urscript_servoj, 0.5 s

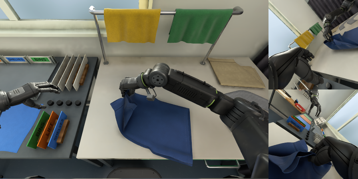R joints 52 31 -65 107 72 -52 -15, 452 44 922, 5 23 -97, 20 95 24, 1, tips 13 30 105, 19 44 106, 1 43 107, -11 38 102, -23 40 92. L joints 14 116 -50 126 31 24 48, 383 325 992, 30 -30 -91, -65 63 -42, 64, tips 12 -1 105, 18 -78 105, 3 -78 105, -10 -78 102, -23 -77 91. Torso joints 730. Base. Head 0 53. Camera 127 1 1392, 60 0 -80, 0 -100 0
servoj([0.9054, 0.5426, -1.1376, 1.8748, 1.2560, -0.9056, -0.2677]) # right
rq_move(250) # right
set_thumb([0.013, 0.030, 0.105]) # right
set_index([0.019, 0.044, 0.106]) # right
set_middle([0.001, 0.043, 0.107]) # right
set_ring([-0.011, 0.038, 0.102]) # right
set_little([-0.023, 0.040, 0.092]) # right
servoj([0.2425, 2.0264, -0.8764, 2.2061, 0.5435, 0.4165, 0.8326]) # left
rq_move(53) # left
set_thumb([0.012, -0.001, 0.105]) # left
set_index([0.018, -0.078, 0.105]) # left
set_middle([0.003, -0.078, 0.105]) # left
set_ring([-0.010, -0.078, 0.102]) # left
set_little([-0.023, -0.077, 0.091]) # left
set_torso([0.730])
set_base([0.000, 0.000, 0.0000])
set_head([-0.0010, 0.9210])

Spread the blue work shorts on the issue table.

servoj([0.9006, 0.5576, -1.1325, 1.8864, 1.2639, -0.9008, -0.2742]) # right
rq_move(255) # right
set_thumb([0.017, 0.063, 0.087]) # right
set_index([0.015, 0.021, 0.095]) # right
set_middle([0.005, 0.031, 0.101]) # right
servoj([0.2516, 2.0305, -0.8758, 2.2255, 0.5487, 0.3980, 0.8283]) # left
rq_move(54) # left
set_little([-0.023, -0.077, 0.090]) # left
set_base([-0.009, -0.043, 0.0001])
